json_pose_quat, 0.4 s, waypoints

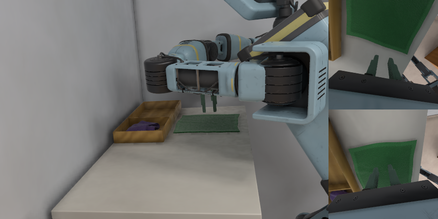R 540 -222 874, 0 -1 -100, -87 -50 1, 27. L 437 -45 879, -1 -1 -100, -87 -49 1, 28. Base. Camera -202 1098 1206, 58 -78 -24, -81 -58 -8
{"right": {"position": [0.540, -0.222, 0.874], "rotation": [0.006, 0.865, -0.502, 0.002], "gripper": 0.027}, "left": {"position": [0.437, -0.045, 0.879], "rotation": [0.008, 0.863, -0.505, -0.001], "gripper": 0.028}, "base": [0.000, 0.000, 0.000]}

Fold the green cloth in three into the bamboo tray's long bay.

{"right": {"position": [0.541, -0.221, 0.874], "rotation": [0.007, 0.865, -0.502, 0.002]}, "left": {"position": [0.437, -0.045, 0.878]}, "base": [0.002, 0.001, -0.100]}
